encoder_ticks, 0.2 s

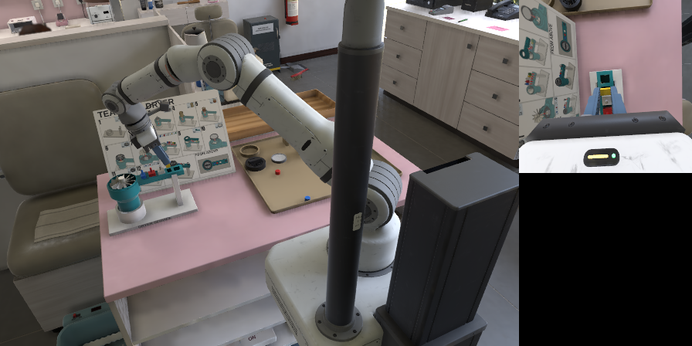R joints -40 47 69 -15 78 136, 570 348 180, -2 -34 -94, -100 2 1, 19. Torso joints 562. Base. Camera -456 427 771, 78 -28 -56, -38 -92 -6
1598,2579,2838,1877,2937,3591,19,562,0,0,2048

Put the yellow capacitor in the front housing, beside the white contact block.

1602,2582,2847,1883,2921,3589,0,562,0,0,2048
